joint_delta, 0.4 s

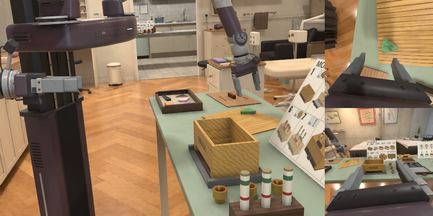R joints 102 70 12 115 -129 -75 159, 202 -338 279, 87 49 -7, 49 -86 13, 94. L joints 30 71 18 66 10 13 86, 497 434 94, 20 7 -98, -79 -58 -20, 75. Torso joints 880. Base. Camera 684 -996 430, -36 89 -27, 93 36 -5

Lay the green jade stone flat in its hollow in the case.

L507605461387626660410500 B500500500
